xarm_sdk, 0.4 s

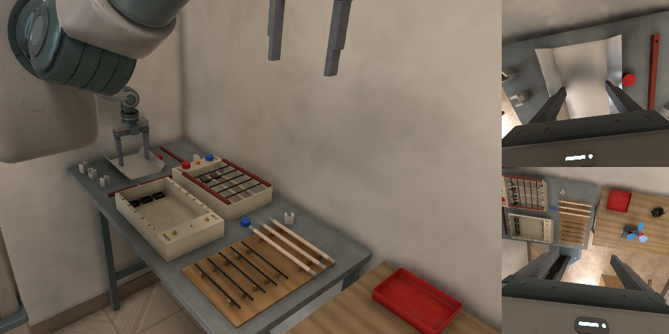R 435 -288 584, 0 0 -100, 0 -100 0, 128. L 480 585 22, 0 0 -100, 100 -3 0, 97. Base. Camera -103 -767 725, 60 66 -45, 76 -65 5
right.set_servo_cartesian([434.7, -288.4, 584.2, 180.0, 0.1, 0.0])
right.set_gripper_position(850)
left.set_servo_cartesian([480.4, 584.8, 22.2, 179.8, 0.2, 88.4])
left.set_gripper_position(644)
base.move(0.0, 0.0, 0.0)

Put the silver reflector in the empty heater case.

right.set_servo_cartesian([434.6, -288.5, 584.2, 180.0, 0.1, 0.0])
left.set_servo_cartesian([480.3, 585.0, 10.2, 179.8, 0.1, 88.5])
left.set_gripper_position(837)
